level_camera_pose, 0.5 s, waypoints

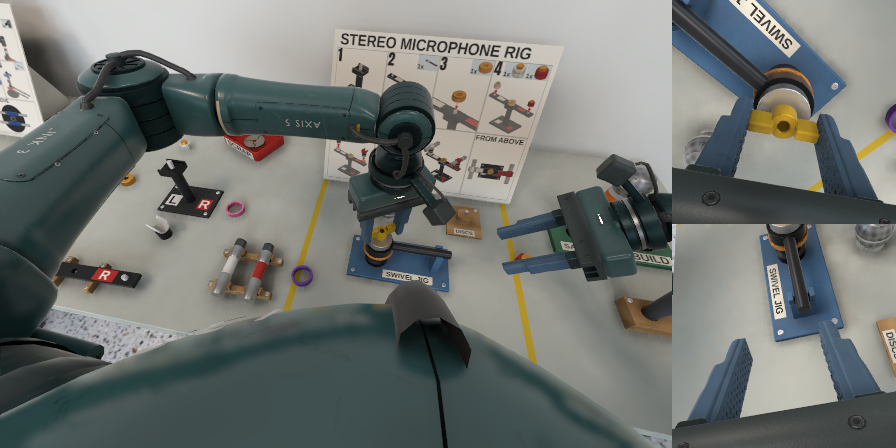R 258 369 232, -74 66 15, 19 0 98, 51. L 77 397 287, 1 100 -1, -95 0 -32, 47. Base. Head 13 53. Camera 493, 0 80 60, 100 0 0
R564592308426566515519500598051 L519599322501600499405500468047 B500500500 E500500

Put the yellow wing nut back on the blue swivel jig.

R564592308426566515520500598051 L519599322501600499405500468062 E499500
